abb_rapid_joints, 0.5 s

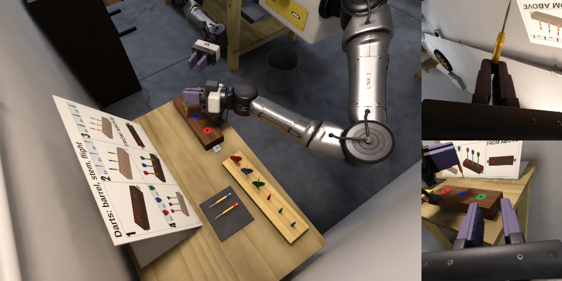R joints 41 42 -81 135 -39 -57 -98, 426 -48 89, 86 51 0, 51 -86 0, 26. L joints 62 53 -85 123 148 32 78, 530 110 140, 78 -63 0, 59 72 37, 7. Torso joints 400. Camera 686 592 702, -21 -47 -86, -86 50 -6
T_ROB_R: MoveAbsJ [40.9,41.6,-81.5,134.6,-39.4,-57.4,-97.5], vmax, fine, tool0;
T_ROB_R: g_MoveTo 26.3;
T_ROB_L: MoveAbsJ [62.1,53.0,-85.1,123.4,148.4,32.0,78.2], vmax, fine, tool0;
T_ROB_L: g_MoveTo 7.0;
Set_torso [399.8];

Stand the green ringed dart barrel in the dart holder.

T_ROB_R: MoveAbsJ [40.9,41.5,-81.5,134.5,-39.5,-57.4,-97.5], vmax, fine, tool0;
T_ROB_L: MoveAbsJ [54.3,40.8,-80.8,125.9,151.8,54.9,85.4], vmax, fine, tool0;
T_ROB_L: g_MoveTo 0.0;
